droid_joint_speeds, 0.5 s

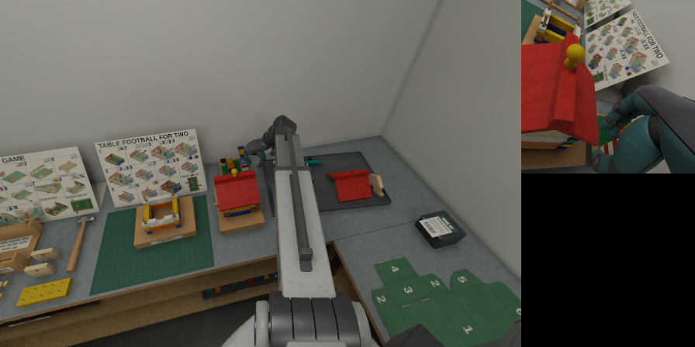R joints 36 87 143 37 -79 -79, 632 -281 202, 0 1 -100, 78 62 1, 26, tips 15 27 122, 24 68 123, 6 68 123, -9 32 79, -18 32 71. Torso joints 713. Base. Head -36 46. Camera 19 123 912, 56 -40 -72, -58 -81 0

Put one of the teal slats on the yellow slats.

[0.24, -0.22, 0.045, 0.00, -0.29, -0.79, 0.71, 0.000, 0.000, 0.000, 0.000, 0.000, 0.000, 0.000, 0.000, 0.000, 0.000, 0.000, 0.000, 0.000, 0.000, 0.000, 0.000, 0.000, 0.000, 0.000, 0.00, 0.00]
